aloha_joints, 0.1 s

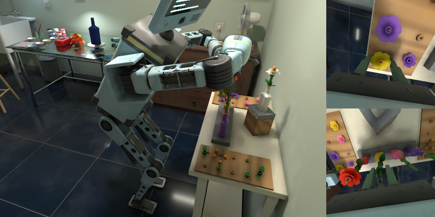R joints 134 6 -88 91 104 -94 82, 452 39 993, 0 -2 -100, 5 -100 2, 28. L joints 114 67 -98 125 -100 80 -121, 407 304 809, 0 0 -100, -1 -100 0, 56. Torso joints 364. Base. Camera 429 -973 1479, -25 80 -55, 95 31 1
[1.984, 1.175, -1.707, 2.189, -1.749, 1.401, -2.119, 0.51, 2.345, 0.112, -1.545, 1.584, 1.814, -1.642, 1.429, 0.26, 0.364, 0.000, 0.000, 0.000]

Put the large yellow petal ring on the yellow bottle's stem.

[2.014, 1.180, -1.683, 2.202, -1.711, 1.437, -2.118, 0.48, 2.382, 0.112, -1.538, 1.567, 1.849, -1.655, 1.416, 0.26, 0.364, 0.000, 0.000, 0.000]
